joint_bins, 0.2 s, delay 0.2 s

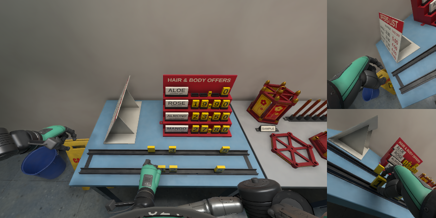R joints 29 10 -102 93 -35 -96 107, 297 63 47, 44 -5 -90, 89 -10 44, 5, tips 14 39 124, 21 82 126, 5 36 72, -10 40 66, -22 39 59. L joints 58 102 -91 128 39 -33 55, 346 378 186, 0 0 -100, -100 0 0, 5, tips 15 -39 124, 21 -82 125, 6 -37 72, -10 -40 66, -22 -39 60. Torso joints 428. Base. Head 0 46. Camera 83 0 669, 69 0 -72, 0 -100 0

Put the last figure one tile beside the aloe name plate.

128 128 128 128 128 128 128 14 128 128 128 128 128 128 128 128 128 128 128 128 128 128 128 128 128 128 128 128 128 128 13 128 128 128 128 128 128 128 128 128 128 128 128 128 128 128 128 128 128 128 128 128
